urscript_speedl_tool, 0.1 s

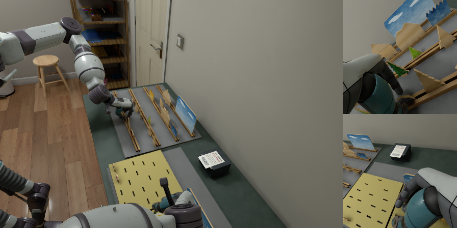R 30 652 345, -56 76 33, 77 34 53, 19, tips 21 38 153, 30 78 154, 6 78 154. L -208 826 993, 0 98 21, -84 12 -54, 8, tips 21 -38 153, 24 -78 155, 8 -54 92. Base. Camera 881, 6 62 78, 100 -9 0

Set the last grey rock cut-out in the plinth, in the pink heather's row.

speedl(in_tool([0.000, 0.000, 0.000, 0.00, 0.00, 0.00]), a=5) # right
rq_move(214) # right
set_thumb([0.000, 0.000, 0.000]) # right
set_index([0.000, 0.000, 0.000]) # right
set_middle([0.000, 0.000, 0.000]) # right
speedl(in_tool([0.000, 0.000, 0.000, 0.00, 0.00, 0.00]), a=5) # left
rq_move(239) # left
set_thumb([0.000, 0.000, 0.000]) # left
set_index([0.000, 0.000, 0.000]) # left
set_middle([0.000, 0.000, 0.000]) # left
set_base([0.000, 0.000, 0.00])
